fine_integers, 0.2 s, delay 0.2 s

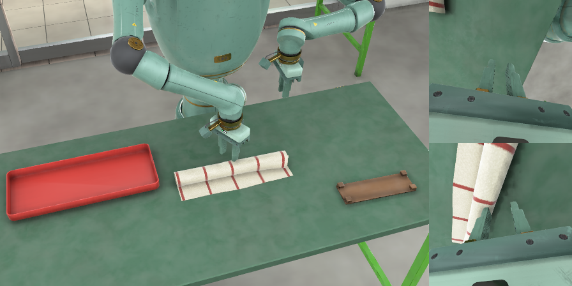R 435 -97 54, 0 0 -100, -89 -45 0, 36. L 325 133 139, -1 0 -100, -99 10 1, 20. Base. Camera 1360 -516 1104, -66 27 -70, 37 93 0
43506,-9698,5436,26726,-16489,-55,3578,32535,13303,13936,20951,-23265,-86,1991,0,0,0

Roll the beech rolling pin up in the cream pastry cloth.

47332,-9979,5376,26743,-16489,-49,3579,32518,13302,13939,20952,-23267,-86,1991,-1,3,0
